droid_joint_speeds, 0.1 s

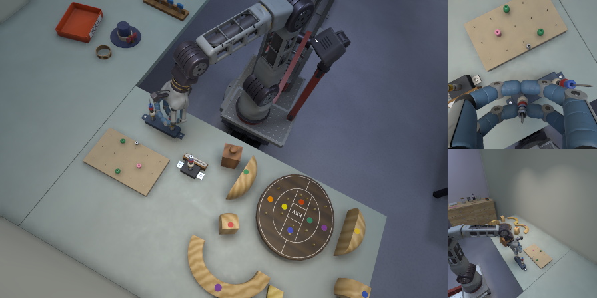R joints 26 -5 102 0 59 90, 724 -214 917, 35 -17 -92, -45 -89 0, 0, tips 18 -8 130, 18 5 130, -18 11 130, -18 -12 131. Torso joints 54. Base. Camera 1119 85 1781, -41 -8 -91, -45 89 12

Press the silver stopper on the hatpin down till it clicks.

[0.00, 0.00, 0.00, 0.00, 0.00, 0.00, 1.00, 0.000, 0.000, 0.000, 0.000, 0.000, 0.000, 0.000, 0.000, 0.000, 0.000, 0.000, 0.000, 0.000, 0.000, 0.000, 0.00]
